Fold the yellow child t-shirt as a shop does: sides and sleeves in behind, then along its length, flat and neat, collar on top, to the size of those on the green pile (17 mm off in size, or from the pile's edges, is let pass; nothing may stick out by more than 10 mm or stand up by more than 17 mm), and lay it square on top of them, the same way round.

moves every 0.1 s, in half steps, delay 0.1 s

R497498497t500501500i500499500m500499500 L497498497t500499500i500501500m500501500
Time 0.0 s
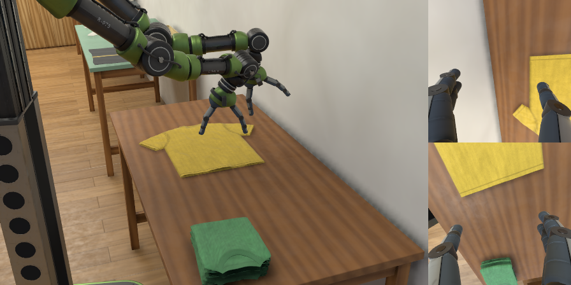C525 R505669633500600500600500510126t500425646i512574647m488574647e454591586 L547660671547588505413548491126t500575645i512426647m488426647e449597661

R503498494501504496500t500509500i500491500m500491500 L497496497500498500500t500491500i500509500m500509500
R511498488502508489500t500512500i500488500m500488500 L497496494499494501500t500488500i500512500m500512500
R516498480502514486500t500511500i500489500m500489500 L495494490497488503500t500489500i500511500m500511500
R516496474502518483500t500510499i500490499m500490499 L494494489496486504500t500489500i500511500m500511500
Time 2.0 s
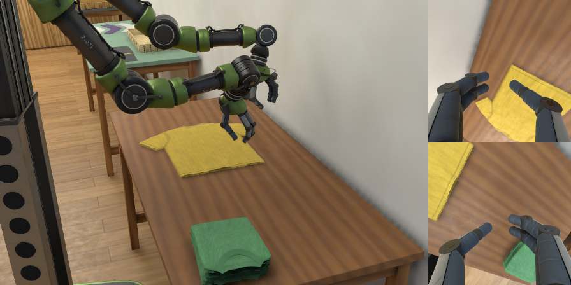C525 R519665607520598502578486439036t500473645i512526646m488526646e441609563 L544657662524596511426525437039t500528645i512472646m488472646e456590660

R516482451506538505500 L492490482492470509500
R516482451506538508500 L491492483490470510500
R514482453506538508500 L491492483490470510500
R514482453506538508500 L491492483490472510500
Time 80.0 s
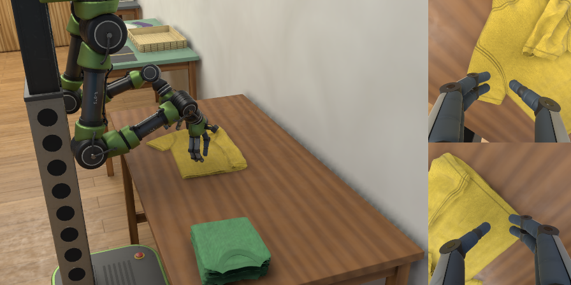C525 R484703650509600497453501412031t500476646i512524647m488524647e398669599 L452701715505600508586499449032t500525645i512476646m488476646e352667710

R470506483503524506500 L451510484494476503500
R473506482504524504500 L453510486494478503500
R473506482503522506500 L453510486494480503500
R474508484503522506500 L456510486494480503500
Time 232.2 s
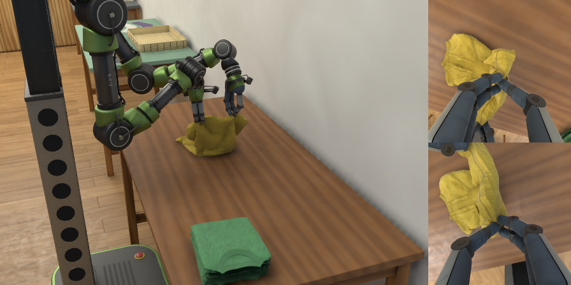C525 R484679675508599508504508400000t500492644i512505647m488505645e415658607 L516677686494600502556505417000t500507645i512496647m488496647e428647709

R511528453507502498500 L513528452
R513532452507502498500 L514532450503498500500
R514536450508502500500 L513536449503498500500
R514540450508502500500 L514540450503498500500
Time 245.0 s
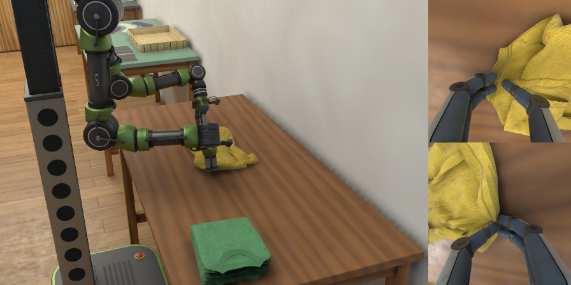C525 R493713646505595532514531406000t500492644i512505646m488505645e407658608 L483715739500600500531500405007t500512646i512487647m488488647e399657721

hold
Li500501500
L496502502
hold
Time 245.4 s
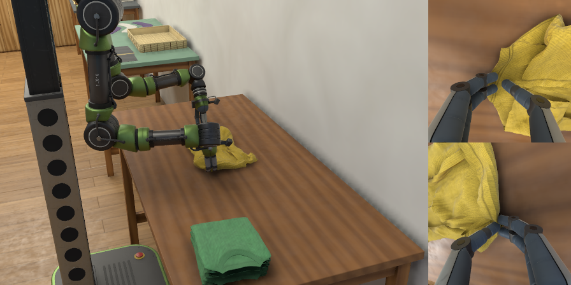C525 R493713647504595532516531406000t500492644i512505646m488505645e407658608 L483715740500600500531500405005t500512645i512489646m488490646e399657721

Lm500499500
hold
Rt500506497i500494497m500497499 Li500499501m500498501
Rt500492500i500510500m500512501
Rt500475502i500526501m500528502 Lt500499501m500498501
Rt500469502i500528501m500532502
Rt500475501i500526500
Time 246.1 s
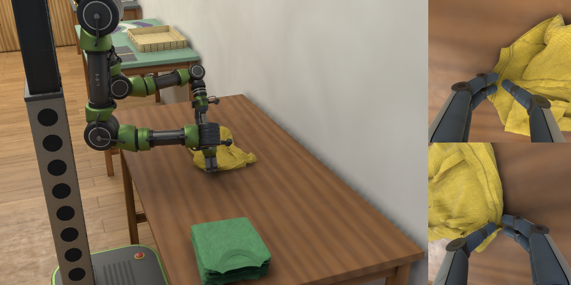C525 R493713647504595532516531406022t500480645i512518647m488519647e407658608 L483715740500600500531500405005t500512645i512490647m488490647e399657721

hold
Rm500507499 Li500499500m500498500
Rm500506500 Lt500501500
Rm500507500
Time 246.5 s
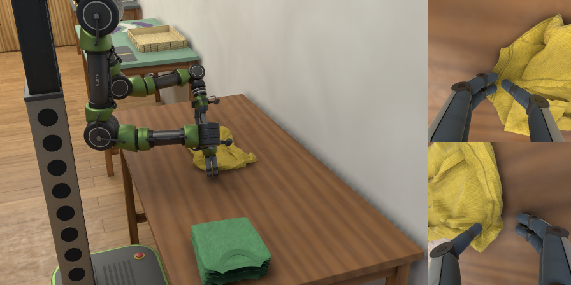C525 R493713647504595532516531406058t500461645i512537647m488535646e407658608 L483715740500600500531500405005t500511646i512489647m488489647e399657721

hold
Rm500507500
L499504499
Lm500500501
Rm500506501
R499498499 L499504499
R498494496
R500490494497498500500
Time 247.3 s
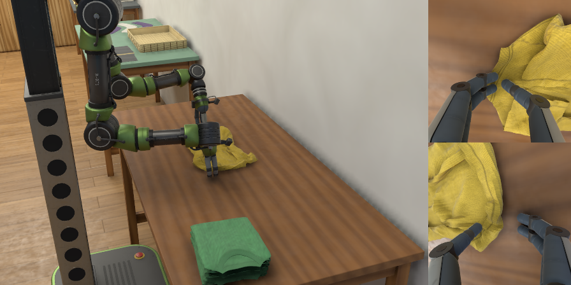C525 R493712647504595531516530406060t500461645i512538647m488539646e407658608 L483715740500600500531500405006t500512645i512489647m488489647e399657721

R500488492494498500500 Lt500501500
R501484493494496500500m500499500
R501480496494498500500m500496500
R503478497494498500500 Li500499500
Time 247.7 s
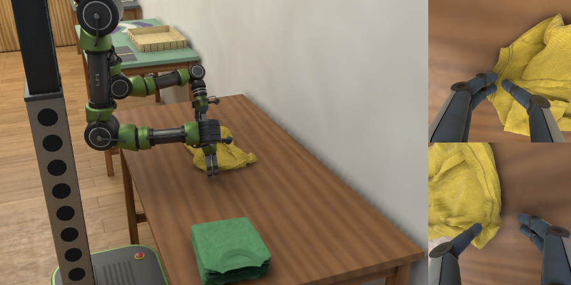C525 R493710646503596529517528406062t500461645i512538647m488541647e408658608 L483715740500600500531500405006t500512645i512489647m488489647e399657721

R501476499492498500500 Lt500501501i500499501
R500472503489496500500
R500466511486496500500
R499460521483494501500 Lt500502501
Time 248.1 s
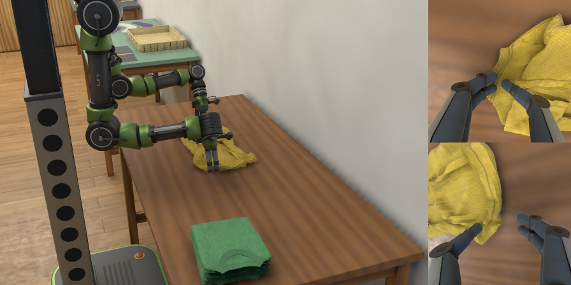C525 R493706646503597523519522404060t500461645i512538647m488539647e409658608 L483715740500600500531500405006t500512645i512489647m488489647e399657721

R500456533480494501500 L497506497
R498458542480494501500 Lm500500499
R499466551479494499500
R500476561479494499500
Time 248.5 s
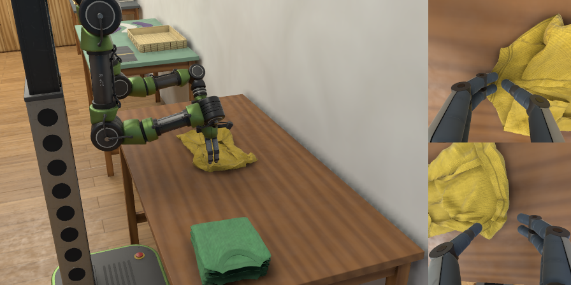C525 R493700651502599514522513403060t500461645i512538647m488539647e412658608 L483715740500600500531500405005t500512645i512489647m488489646e399657721

R502488571477494498500
R507494583477494498500 Li500499500m500500501
R507498595477494498500
R510500603479494496500 Lt500503501
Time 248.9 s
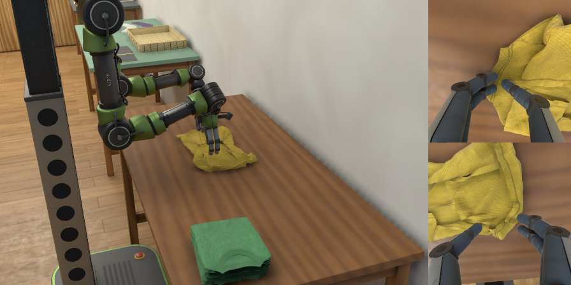C525 R494698662503600500525500403060t500461645i512538647m488539647e418658609 L483715740500600500531500405005t500511645i512489647m488489646e399657721

R510502606479494496500 Li500499500
R509504602479494496500
R507504592479492496500
R504508575481494496500 Lt500504501
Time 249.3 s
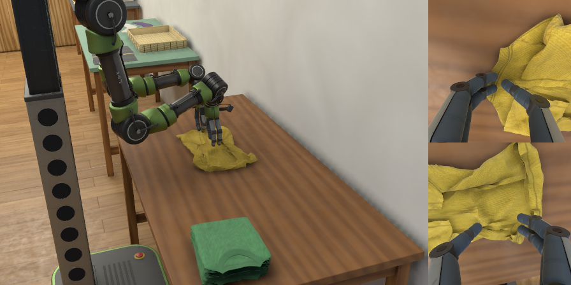C525 R496699678505599487528487405060t500461645i512538647m488539647e429657617 L483715740500600500531500405005t500511645i512489646m488489647e399657721

R502512557487496496500
R498522542
R498532531
R498540523 Lm500499500
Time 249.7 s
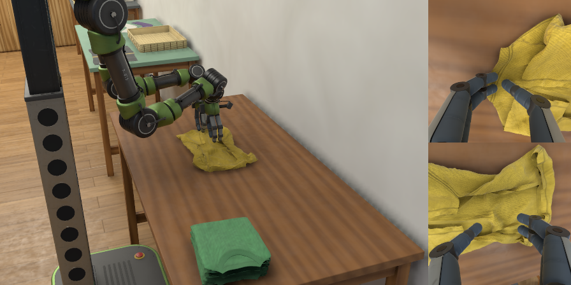C525 R496701688507598480530479407060t500461645i512538647m488539647e435656624 L483715740500600500531500405006t500512645i512489646m488490647e399657721

R498540514
R499538507 Li500500501
R500530503
R500526497
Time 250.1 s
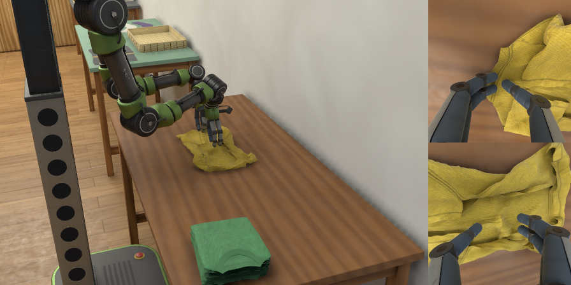C525 R496708691507598480530479407060t500461645i512538647m488539647e435655626 L483715740500600500531500405006t500512645i512489646m488489646e399657721

R501522496
R501518493
R500516492
R500512492
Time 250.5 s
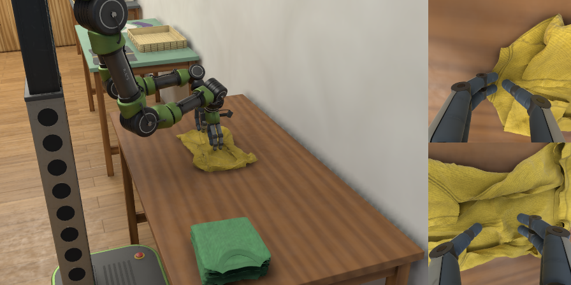C525 R496711690507598480530479407060t500461645i512538647m488539647e435655625 L483715740500600500531500405006t500513645i512489647m488489646e399657721

Lm500499501
Lt500502502
hold
hold
hold
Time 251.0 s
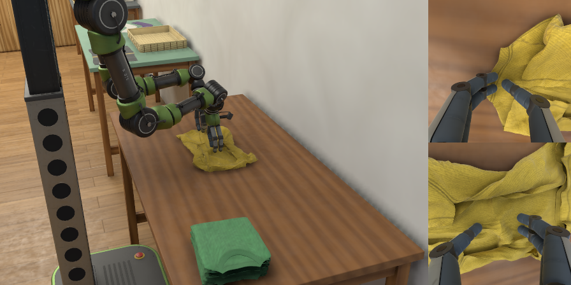C525 R496713689507598481530479407061t500461645i512538647m488539647e435655625 L483715740500600500531500405006t500512646i512489647m488489647e399657721

R503500491 L499506499
R504500484 Lt500503501
R506500479
R508500474 Lm500499500
R508500471
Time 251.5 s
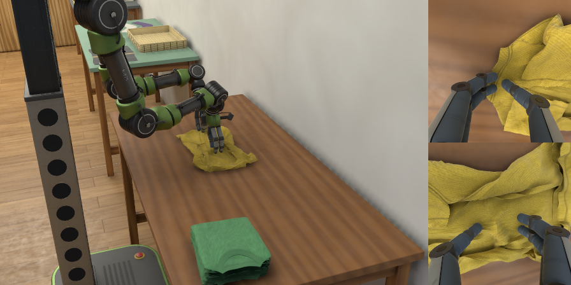C525 R497713687507598481530480407061t500461645i512538647m488539647e434656624 L483715740500600500531500405006t500512646i512489647m488489647e399657721

R509502470
R509502467
R510500466 Li500500499
R509500464
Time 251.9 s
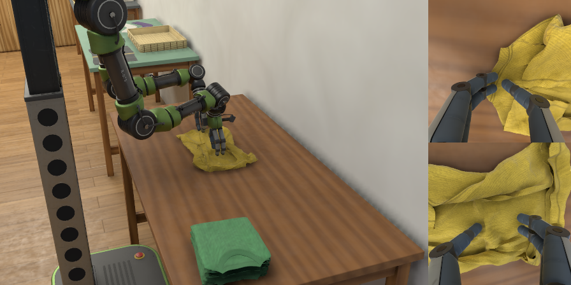C525 R499713682507598481530480407061t500460645i512538647m488539647e434656622 L483715740500600500531500405006t500512646i512489647m488489647e399657721

R510500463
R511500459
R511500456t500503500 Li500500501
R513500452 Lt500503501
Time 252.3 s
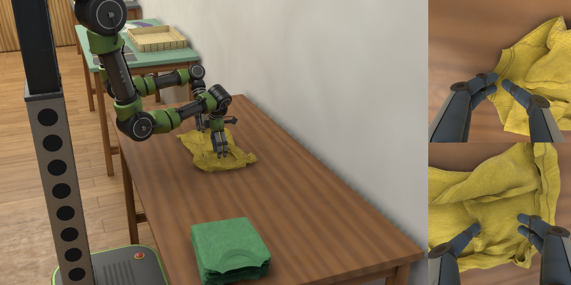C525 R501713677507598481530480407064t500457645i512538647m488539647e433657620 L483715740500600500531500405006t500512646i512489646m488489647e399657721

R513500452t500506500
R513502449t500508500 Lt500502500
R514502447497500500500t500511500 Lt500499499i500499500
R515502446t500513500 Lm500501500
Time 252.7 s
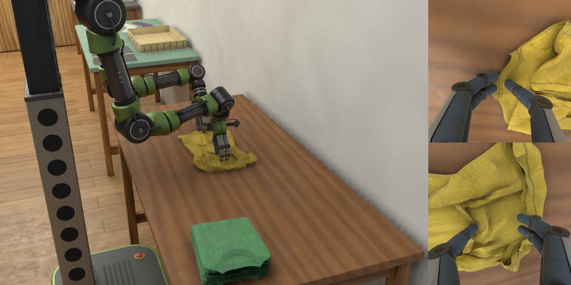C525 R503713669507598482530481407069t500452646i512538647m488539647e431657617 L483715739500600499531499405014t500520647i512489647m488489647e399657721

R515502443t500516499 Li500502499
R515502443t500518499 Lt500485495i500507497m500506497
R515502443t500520498 Lt500476491i500513495m500512495
R514502444t500521498 Lt500468484i500518491m500518491
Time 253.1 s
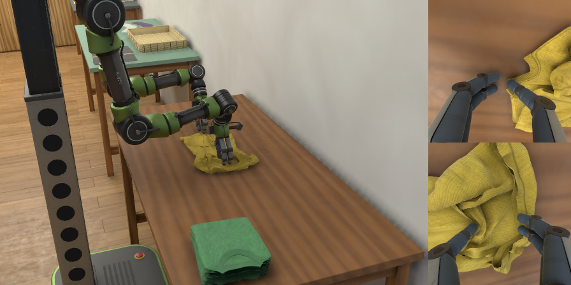C525 R505713662506598482530481407066t500455646i512538647m488539647e431657616 L483715739501600499531499405011t500520646i512493645m488491645e399657721

R513500452t500514498 Lt500476487i500515493m500515493
R510498454t500497501 Lt500508504i500491503m500492503
R510498457t500490501 Lm500491504
R510498457
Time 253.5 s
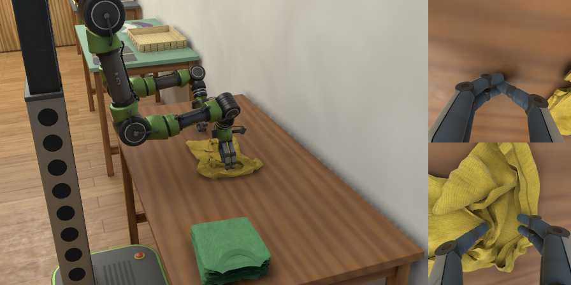C525 R508713653507598481530479407054t500467645i512538647m488539647e430658614 L483716740500600500531500405000t500507643i512494644m488494644e399657721

R510498457t500493501 Li500494502
R511500459t500496500 Lt500504502i500496502m500496502
R511500459 Lm500496502
R510500457
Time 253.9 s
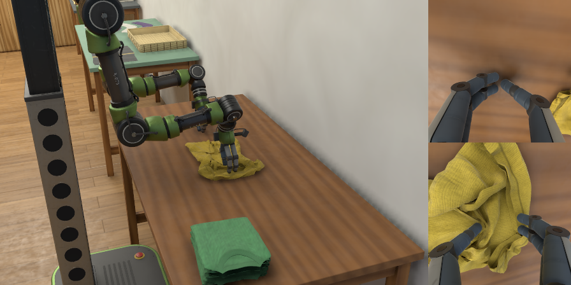C525 R510713647507598481530479407061t500460645i512538647m488539647e430658613 L483716740500600500531500405003t500511644i512490646m488491646e399657721

R511500456 Lt500503502m500496501
R511500456 Lt500503502m500496501
R513498454 Lm500496501
R513498454t500501501 Lt500504502i500498501m500497501
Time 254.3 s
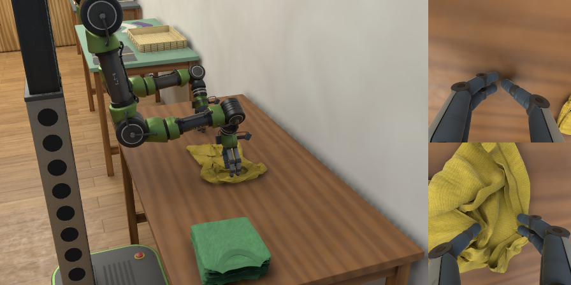C525 R512713639507598481530480407062t500459645i512538647m488539647e430658612 L483716740500600500531500405005t500511645i512489647m488488647e399657721

R513498454i500499500m500499500
R510500457t500506500i500496500m500495500
R510500460t500511498i500492499m500492499
R509496464t500512498i500491499m500491499
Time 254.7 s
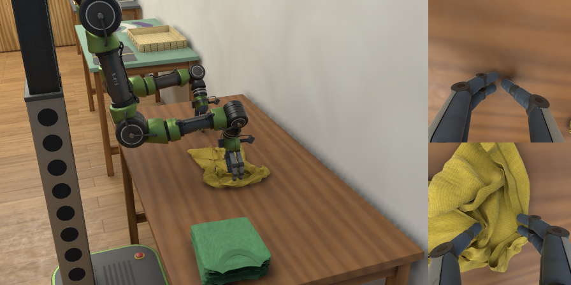C525 R514713633507598481530480407058t500461646i512536647m488537647e430658611 L483715740500600500531500405006t500511646i512489647m488488647e399657721

R509490467t500497500i500503500m500503500 Lm500499500
R508484474 Lt500505501
R505478480t500491501
R501470490t500497500 Li500499500m500501500
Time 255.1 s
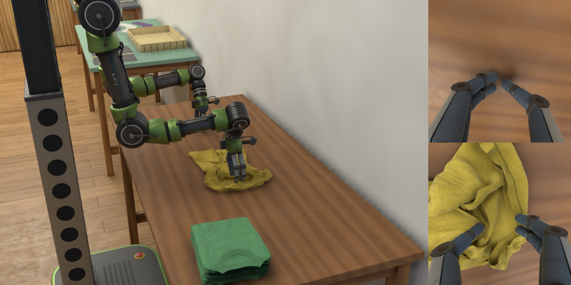C525 R515711628507598480530479407056t500462645i512536646m488536647e431657611 L483716740500600500531500405006t500512646i512489647m488487647e399657721

R499460499
R493452504
R492446509 Lm500502500
R488446510501500501500
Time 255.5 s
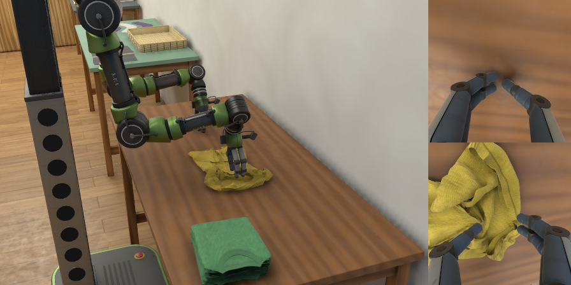C525 R515705627507598480530479407060t500461645i512537646m488538647e432657611 L483716740500600500531500405007t500513645i512488647m488488647e399657721

R488448513504500501500
R485454516509500503500
R484458520513500504500
R481462526514500505500
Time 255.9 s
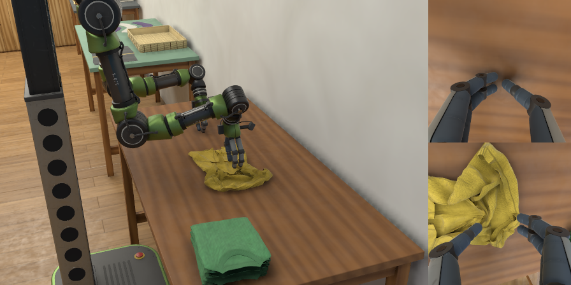C525 R513697630506598483530482406060t500461645i512537646m488538647e431657611 L483716740500600500531500405007t500513645i512488647m488489647e399657721

R480464530514500505500
R478466535514500505500 Lt500503502i500500499
R477468536514500505500 Li500501500
R476472538513500504500
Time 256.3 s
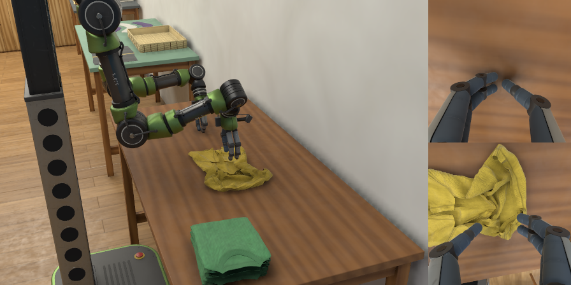C525 R510691635503600491531490405060t500461645i512537646m488538647e431657611 L483716740500600500531500405006t500512646i512488646m488489647e399657721

R477474539513500504500
R477476539510500504500
R480478536510500504500
R485486525
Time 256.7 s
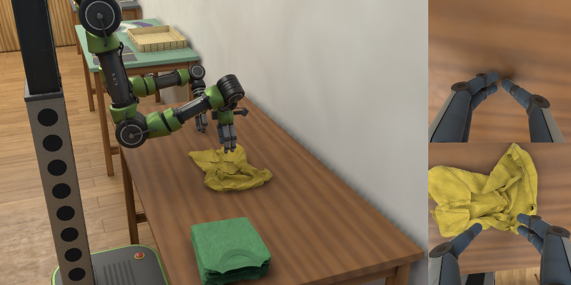C525 R506686642501600498531498405060t500461645i512537646m488538647e430658611 L483715740500600500531500405006t500512646i512489647m488490647e399657721

hold
Lt500503501
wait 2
R495500506t500508500i500492500m500491500 L499496499t500512501i500492500m500492500
R488502513t500512500i500488500m500488500 L499488499t500518500i500489500m500488500
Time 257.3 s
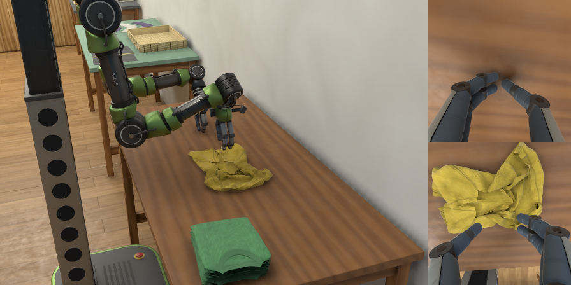C525 R505686643500600500531500405060t500461645i512537646m488538647e430658611 L483716740500600500531500405005t500512646i512489647m488490647e399657721

R484504520t500512500i500488500m500488500 L500480497t500519500
R479504522t500505500i500497500m500497500 L500472497t500508499
R478504526501500499500t500509498i500493499m500492498 L501468496t500498500
R475506529t500503500i500497500m500496500 L503466494t500494500m500499500
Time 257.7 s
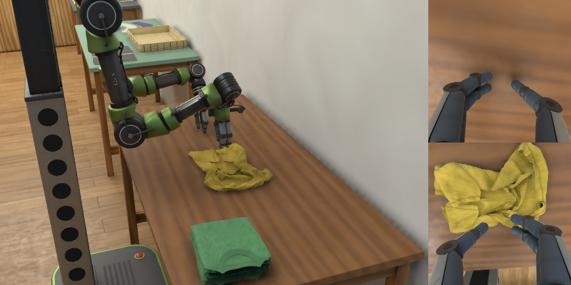C525 R503686646500600500531500405037t500472645i512527646m488527647e428658611 L483713740500600500531500405034t500530646i512479647m488479647e399657721

R473508532t500507499i500494499m500494499 L505464494
R471508533t500518494i500485496m500485496 L508464491
R471508536t500503499i500497499m500497499 L515462484
R470508538501500499500t500512496i500490497m500489497 L523460475
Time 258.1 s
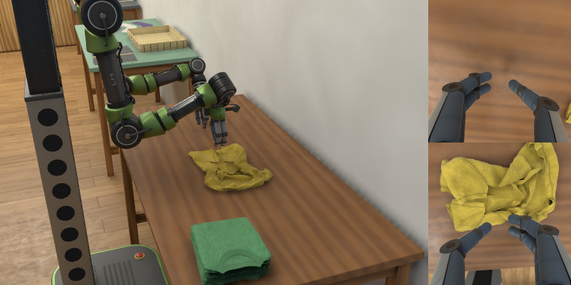C525 R499688651501600500531500405023t500481644i512521645m488520646e425658611 L484708739500600500531500405029t500524646i512478647m488478647e399657721

R469510539t500490504i500506503m500507503 L534456461
R467510541m500506502 L544456448
R466510542 L555456436
R465510544501500499500 L560460427
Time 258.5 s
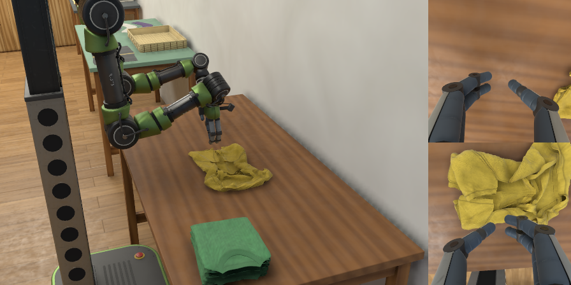C525 R494689658501600500531500405023t500479645i512520646m488520646e421658610 L490700732500600501531501405029t500524646i512478647m488478647e405656721

R465510544 L563466425
R465510544i500501500 L561472423
R466510542 L556482426
R466510542501500499500 L552490431
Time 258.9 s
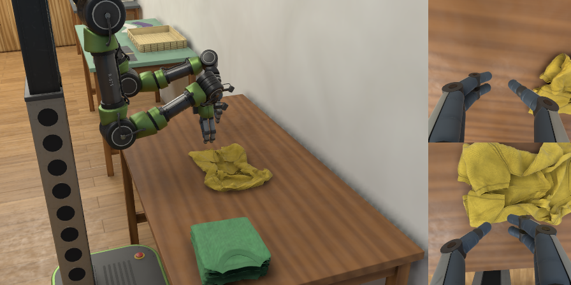C525 R489691665502600500531500405027t500477645i512521647m488522646e419658610 L499695722499600501531501405029t500524646i512478647m488478647e411654720

R466510542 L548496435
R467510541 L545498438
R469508539 L541500439
R470508538501500499500 L538498442
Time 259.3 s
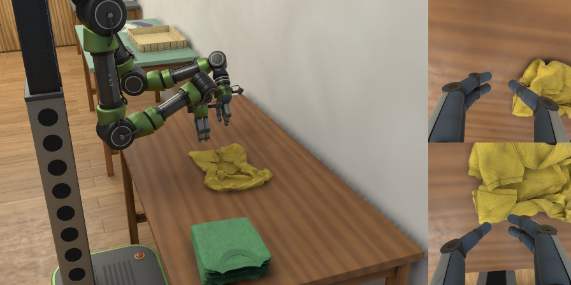C525 R484693672502600501531500405028t500477645i512522647m488522646e418658609 L508694711499600501531501405029t500524646i512478647m488478647e418652718

R473508535 L534500447
R474508533 L531500450
R475506529 L530502454
R477506528 L527502457
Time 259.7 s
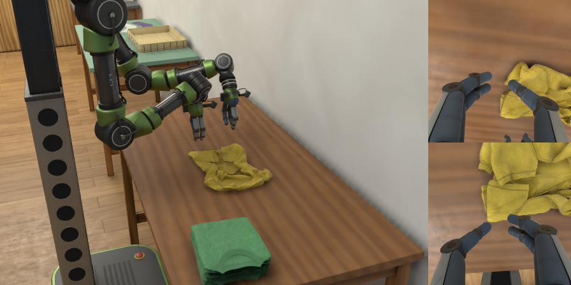C525 R479694678503600501531500405028t500477645i512522647m488522646e417658608 L514695702499600501531501405029t500524646i512478647m488478647e423650715

R480504525 L523504461
R482504522501500499500 L519504465
R486502515 L513500477
L504500487
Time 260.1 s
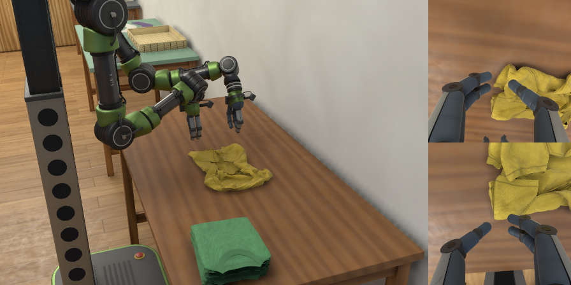C525 R476695682503600501531500405028t500477645i512522647m488522646e417658608 L518695695500600500531501405029t500524646i512478647m488478647e427648713

hold
hold
hold
R500504497t500503500i500497500m500497500 L498504496499506499500t500497500i500503500m500503500
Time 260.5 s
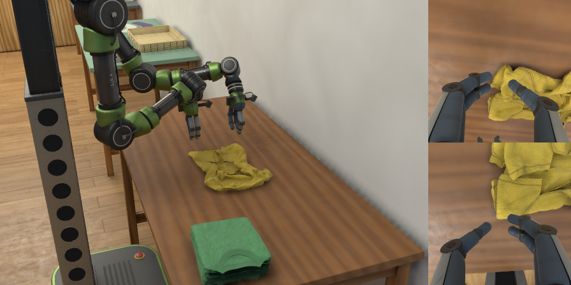C525 R475695683504600501531500405028t500477645i512522647m488522646e417658608 L519695694500600500531500405029t500524646i512478647m488478647e428647712

R501508496497500500500t500507498i500494498m500495499 L498508490499510499500t500492497i500506498m500506498
R503514494496500499500t500503500i500497500m500498500 L497512486497516500500t500497500i500502500m500503500
R503516494t500509497i500492498m500494498 L495514482497518500500t500491497i500507498m500507498
R503520494496500499500t500498501i500501501m500501501 L494518480496522499500t500502501i500499501m500499501
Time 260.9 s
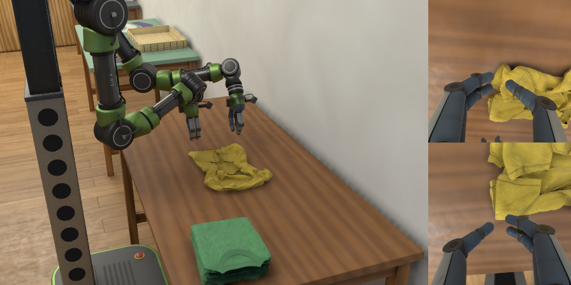C525 R476697682504600500531499405020t500481645i512518646m488518646e417658608 L519697692500600499526499403020t500519645i512482646m488482646e428647712

R501522493496500499500m500501501 L494522480496524499500t500502501
R501524493494500497500 L495524482493526499500
R501526493494500497500i500502500 L497526483493528499500
R503530494494500497500 L495528487493530499500
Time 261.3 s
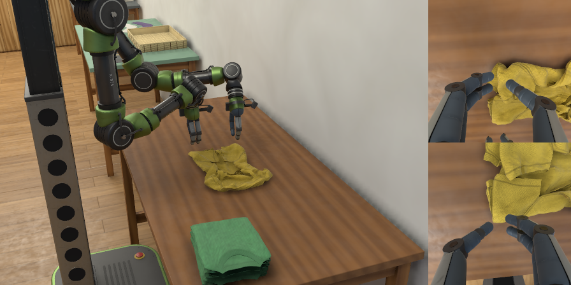C525 R477701681505600497531496405022t500480645i512519647m488519647e417658608 L518701689500600496510496401021t500520646i512482647m488481647e430646712

R501532496494500497500 L495530490494530500500
R499532499 L497530494496522499500
R497532500496500499500 L497532497496512499500
R497532500 L497532500
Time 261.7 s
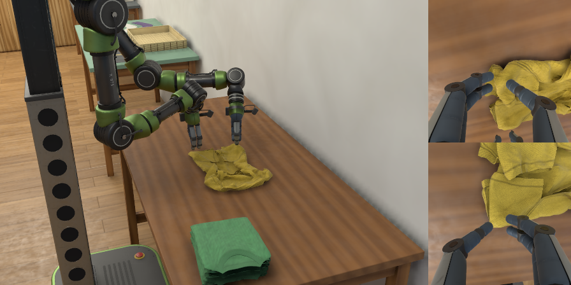C525 R477707681506600494531493405022t500480645i512519646m488519647e417658608 L518706687500600493497493400022t500520646i512481647m488481647e433644712

R497530500 L499530501497500500500
R499528499499500499500 L499528501
R499526499 L499524501
R499522499 L497522500
